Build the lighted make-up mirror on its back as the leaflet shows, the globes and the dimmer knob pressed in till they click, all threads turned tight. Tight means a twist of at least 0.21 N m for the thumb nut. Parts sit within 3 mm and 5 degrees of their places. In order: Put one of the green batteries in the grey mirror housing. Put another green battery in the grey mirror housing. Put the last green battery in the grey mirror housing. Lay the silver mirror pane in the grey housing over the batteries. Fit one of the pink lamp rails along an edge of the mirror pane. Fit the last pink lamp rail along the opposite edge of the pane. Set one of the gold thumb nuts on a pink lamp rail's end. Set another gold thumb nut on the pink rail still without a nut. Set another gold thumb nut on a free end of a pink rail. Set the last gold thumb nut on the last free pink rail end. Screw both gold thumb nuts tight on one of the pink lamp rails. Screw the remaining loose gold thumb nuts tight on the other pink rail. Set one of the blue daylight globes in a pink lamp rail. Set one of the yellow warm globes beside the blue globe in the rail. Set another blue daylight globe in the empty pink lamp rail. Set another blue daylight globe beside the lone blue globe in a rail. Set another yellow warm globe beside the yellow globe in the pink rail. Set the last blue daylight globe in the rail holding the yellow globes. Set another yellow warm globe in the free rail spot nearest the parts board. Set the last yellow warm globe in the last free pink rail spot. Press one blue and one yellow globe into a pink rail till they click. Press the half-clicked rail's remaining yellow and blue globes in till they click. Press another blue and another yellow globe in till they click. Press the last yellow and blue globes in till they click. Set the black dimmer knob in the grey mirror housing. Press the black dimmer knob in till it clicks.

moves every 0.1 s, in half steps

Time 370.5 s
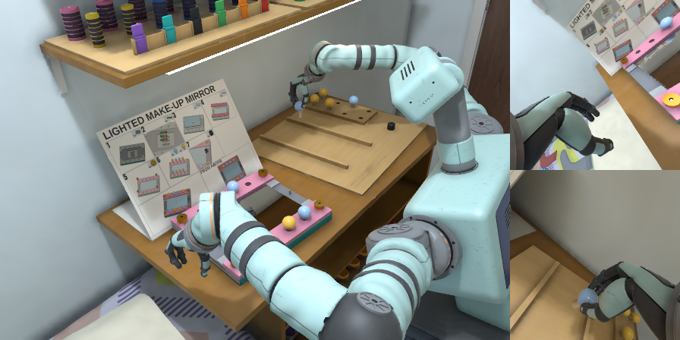C534 R525652569500600500439500579023t513521604i518557605m503557605e615615549 L460654399501600500584499445042t512488604i518434605m503433605e522607325

R433496394500482500500
R433496394500482500500e427492476
R431498395498482502500e425490470
R431498395498482502500e425498466
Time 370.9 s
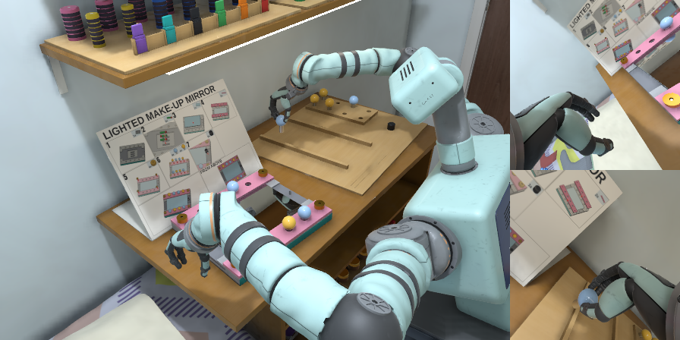C534 R509652545500600500429500570023t513521604i518557605m503557605e600613544 L459654399501600500584499445042t512488604i518434605m503433605e522607325

R433496396500482500500e421504460
R433496396500482500500e421502452
R433498396498482502500
R433496396498484502500
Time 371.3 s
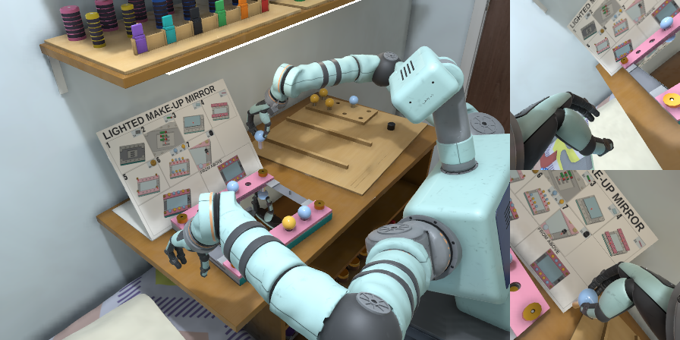C534 R492652522501600500420500560023t513521604i518557605m503557605e582612534 L459654399501600500584500445042t512488604i518434605m503433605e522607325

R433498396500484502500
R433498396500482502500
R433498396500482502500
R434498398498482502500
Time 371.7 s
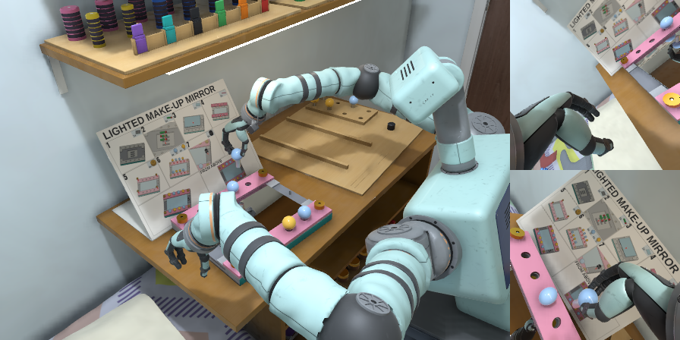C534 R478652502501600500413501550023t513521604i518557605m503557605e566614517 L459654399501600500584499445042t512488604i518434605m503433605e522607325

R437500402498484502500
R452516425500488502500
R471532453500492502500
R487536480
